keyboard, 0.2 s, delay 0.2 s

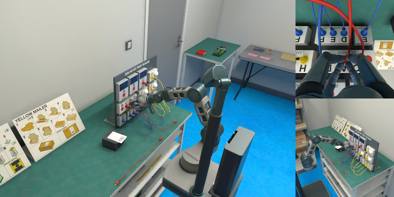R -60 1023 1533, -68 57 47, -73 -58 -35, 10, tips 0 -13 155, 16 0 161, 0 16 157, -16 0 158. Base. Camera 1214, 2 53 85, 100 -4 0

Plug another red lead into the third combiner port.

> w1 x1 thumb 0 2 2
